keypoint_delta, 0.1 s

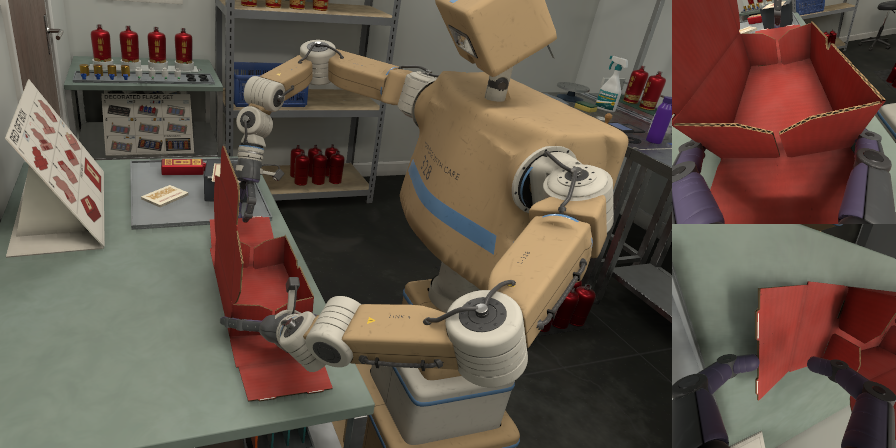R -160 636 1156, -5 88 -47, 36 -43 -83, 49, tips 0 -34 130, 0 32 131. L -55 660 834, -29 50 82, 95 10 28, 126, tips 0 81 141, 0 -89 136. Base. Camera 685, 5 47 88, 100 -10 0

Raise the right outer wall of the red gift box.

R498499506511492471508483486t500503500i500500500 L500500502499501499499499500t500486506i500520509 B500500500
